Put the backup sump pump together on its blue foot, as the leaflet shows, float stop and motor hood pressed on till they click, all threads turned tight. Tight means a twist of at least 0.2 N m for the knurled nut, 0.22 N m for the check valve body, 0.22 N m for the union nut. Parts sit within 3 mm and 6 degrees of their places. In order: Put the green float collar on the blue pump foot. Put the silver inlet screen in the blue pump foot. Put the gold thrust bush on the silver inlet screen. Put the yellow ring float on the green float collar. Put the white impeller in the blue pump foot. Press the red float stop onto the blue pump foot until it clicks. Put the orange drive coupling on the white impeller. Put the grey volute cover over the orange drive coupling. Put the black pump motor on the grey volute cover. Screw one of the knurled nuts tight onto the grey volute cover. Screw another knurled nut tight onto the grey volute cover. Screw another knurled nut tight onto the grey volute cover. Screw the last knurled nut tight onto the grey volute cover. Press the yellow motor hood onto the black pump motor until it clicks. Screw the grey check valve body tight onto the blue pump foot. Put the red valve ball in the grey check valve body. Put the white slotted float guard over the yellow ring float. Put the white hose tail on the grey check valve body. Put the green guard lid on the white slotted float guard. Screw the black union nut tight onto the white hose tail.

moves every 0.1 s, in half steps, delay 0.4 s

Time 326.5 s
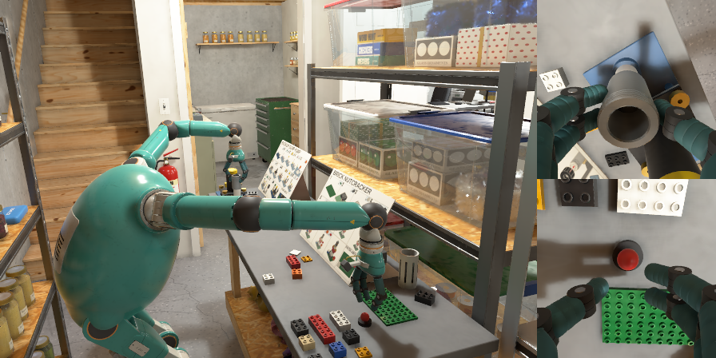C515 R562648492500600500462500593030t500476646i512523647m488523646e487586495 L459629731499600500405500532036t500529645i512477646m488476646e385568721

L502500500500608500500
L502498500500608500500t500484495i500513496m500513496
L502498500500608500500t500482494i500514495m500514495e500500500
L502498500498610500500
L502498500500610500500m500515496
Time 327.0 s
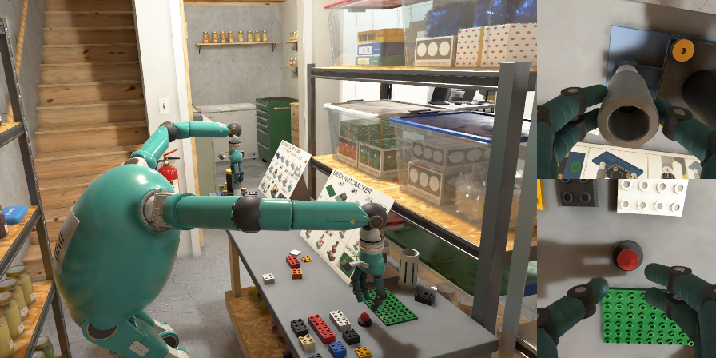C515 R562648492500600500462500593030t500476646i512523647m488523646e487586495 L459629731499600500472500596036t500529645i512477646m488476646e385570721

L504498501500608500500
L504498499500608500500
L502498499500608500500e498504501
L502498499498608500500
L502498499498608500500
